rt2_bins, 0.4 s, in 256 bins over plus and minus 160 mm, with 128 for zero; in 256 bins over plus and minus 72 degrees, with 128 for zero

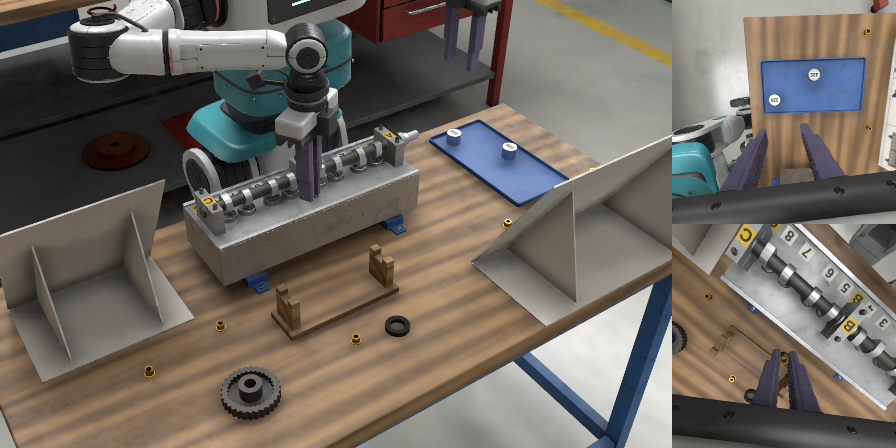R 426 -227 176, 2 -1 -100, -42 91 -1, 12. L 320 240 226, 0 0 -100, 100 1 0, 50. Base. Camera 1321 -900 995, -61 49 -62, 63 78 0

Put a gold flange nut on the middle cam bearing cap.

0 83 164 138 128 128 173 255 128 128 128 128 128 128 156 128 128 128
